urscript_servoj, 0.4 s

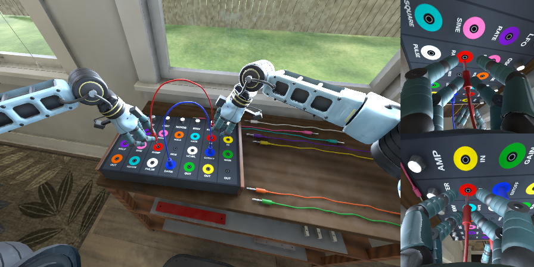R joints 92 19 -92 77 -78 71 56, 531 22 123, 2 36 -93, -100 1 -2, 23, tips 19 -20 131, 19 19 131, -19 12 131, -19 -13 131. L joints 100 77 -100 120 -82 69 57, 447 250 128, 19 -30 -93, 95 29 10, 23, tips 19 20 131, 19 -20 131, -19 -12 133, -19 12 134. Torso joints 598. Base. Camera 131 15 536, 66 12 -75, 18 -98 0
servoj([1.6048, 0.3366, -1.6075, 1.3470, -1.3526, 1.2306, 0.9798]) # right
rq_move(202) # right
set_thumb([0.019, -0.020, 0.131]) # right
set_index([0.019, 0.019, 0.131]) # right
set_middle([-0.019, 0.012, 0.131]) # right
set_ring([-0.019, -0.013, 0.131]) # right
servoj([1.7496, 1.3526, -1.7377, 2.0877, -1.4321, 1.2024, 0.9937]) # left
rq_move(201) # left
set_thumb([0.019, 0.020, 0.131]) # left
set_index([0.019, -0.020, 0.131]) # left
set_middle([-0.019, -0.012, 0.133]) # left
set_ring([-0.019, 0.012, 0.134]) # left
set_torso([0.598])
set_base([0.000, 0.000, 0.0000])

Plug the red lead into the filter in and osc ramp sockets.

servoj([1.5761, 0.3422, -1.6189, 1.3525, -1.3664, 1.1998, 0.9738]) # right
rq_move(201) # right
set_middle([-0.019, -0.005, 0.124]) # right
set_ring([-0.019, 0.004, 0.124]) # right
servoj([1.7237, 1.3391, -1.7548, 2.0914, -1.4813, 1.1731, 1.0194]) # left
set_middle([-0.019, 0.004, 0.126]) # left
set_ring([-0.019, -0.003, 0.128]) # left
